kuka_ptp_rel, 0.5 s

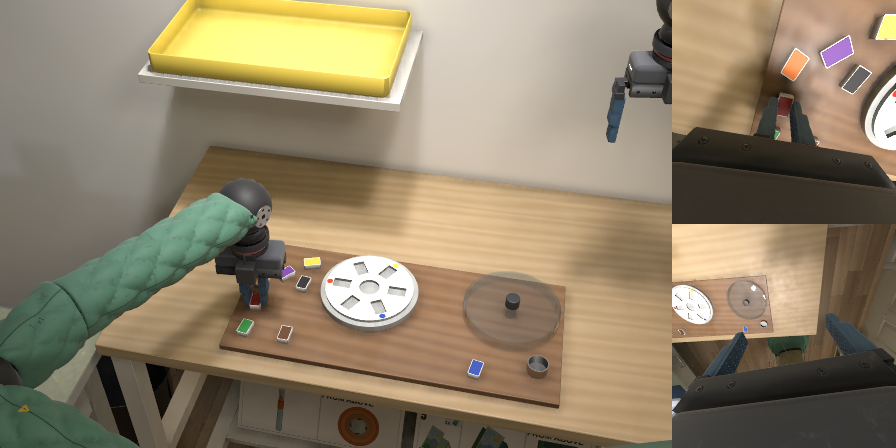R joints 122 35 -93 93 -63 104 -119, 739 -115 386, 0 0 -100, 0 -100 0, 110. L joints 119 68 -123 106 98 -82 31, 720 488 34, 0 0 -100, -6 -100 0, 18. Torso joints 467. Camera -256 251 1096, 74 7 -67, 7 -100 -2

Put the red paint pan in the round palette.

R: PTP_REL {A1 0.02, A2 0.00, A3 0.01, A4 -0.06, A5 0.02, A6 0.04, A7 -0.03}
L: PTP_REL {A1 0.93, A2 -3.10, A3 2.28, A4 -0.18, A5 2.53, A6 -2.06, A7 -23.52}
L: GRIP(16.8)
